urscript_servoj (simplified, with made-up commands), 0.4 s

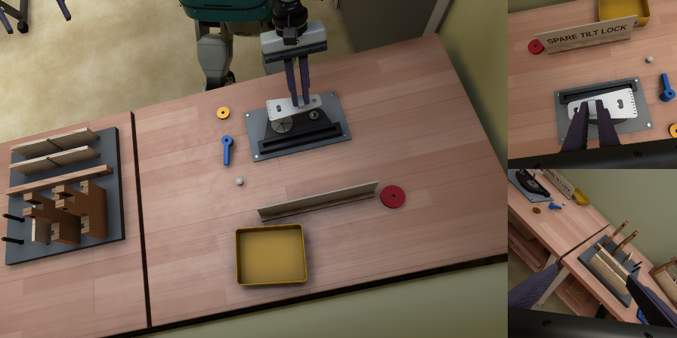R joints -11 53 73 128 -73 101 -41, 333 -396 236, 71 44 -54, 69 -60 42, 128. L joints 101 62 -82 129 -99 98 83, 437 274 133, 40 14 -91, 32 -95 0, 15. Torso joints 249. Base. Camera 867 347 867, -31 -19 -93, -17 97 -14
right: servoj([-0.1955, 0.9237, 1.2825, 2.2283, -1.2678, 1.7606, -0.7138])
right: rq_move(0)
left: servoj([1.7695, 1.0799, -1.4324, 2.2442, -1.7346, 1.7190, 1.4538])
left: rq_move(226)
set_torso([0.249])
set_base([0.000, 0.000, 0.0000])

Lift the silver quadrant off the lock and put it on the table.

left: servoj([1.7101, 0.9903, -1.4595, 2.0563, -1.8263, 1.6573, 1.3799])
left: rq_move(255)
